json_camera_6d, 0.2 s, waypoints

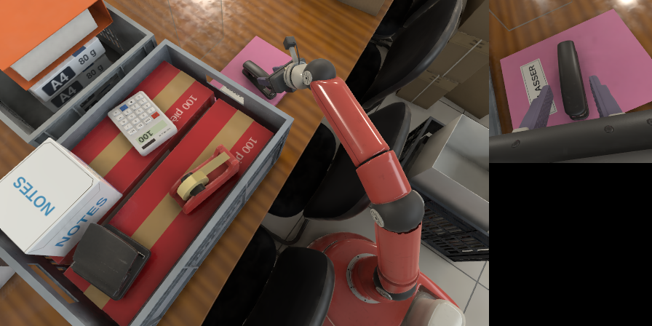R 75 -267 864, -47 -26 85, 77 -59 24, 52. Camera 808, 2 -35 -94
{"arm": {"position": [0.075, -0.267, 0.864], "rotation": [-0.441, -0.760, -0.477, 0.767, -0.595, 0.239], "gripper": 0.052}}

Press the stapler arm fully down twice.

{"arm": {"position": [0.079, -0.265, 0.855], "rotation": [-0.454, -0.770, -0.449, 0.768, -0.594, 0.241], "gripper": 0.052}}
